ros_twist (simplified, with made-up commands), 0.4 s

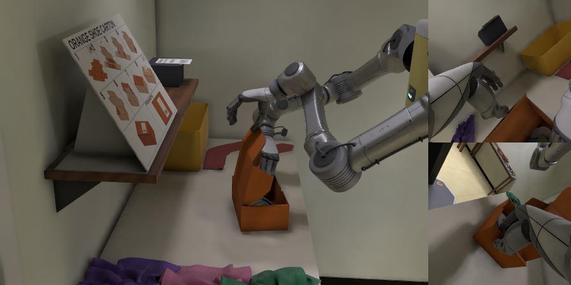R 508 -260 70, 24 18 -95, -23 97 13, 3, tips 17 40 133, 24 60 135, 6 59 135, -11 58 131. L 585 -194 293, 27 -9 -96, -92 27 -28, 49, tips 13 -19 134, 24 -84 135, 7 -85 135, -11 -85 131. Base. Camera 673 1338 803, 0 -94 -35, -100 -1 1

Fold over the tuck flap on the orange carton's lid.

right_twist: {linear: {x: 0.000, y: 0.001, z: 0.000}, angular: {x: 0.00, y: 0.00, z: 0.00}}
right_gripper: {position: 0.000}
right_thumb: {thumb_x: 0.000, thumb_y: 0.000, thumb_z: 0.000}
right_index: {index_x: 0.000, index_y: 0.000, index_z: 0.000}
right_middle: {middle_x: 0.000, middle_y: 0.000, middle_z: 0.000}
right_ring: {ring_x: 0.000, ring_y: 0.000, ring_z: 0.000}
left_twist: {linear: {x: -0.020, y: 0.044, z: -0.065}, angular: {x: 0.11, y: 0.57, z: 0.39}}
left_gripper: {position: 0.055}
left_thumb: {thumb_x: 0.000, thumb_y: 0.004, thumb_z: -0.001}
left_index: {index_x: 0.000, index_y: 0.000, index_z: 0.000}
left_middle: {middle_x: 0.000, middle_y: 0.000, middle_z: 0.000}
left_ring: {ring_x: 0.000, ring_y: 0.000, ring_z: 0.000}
cmd_vel: {linear: {x: 0.000, y: 0.000}, angular: {z: 0.000}}
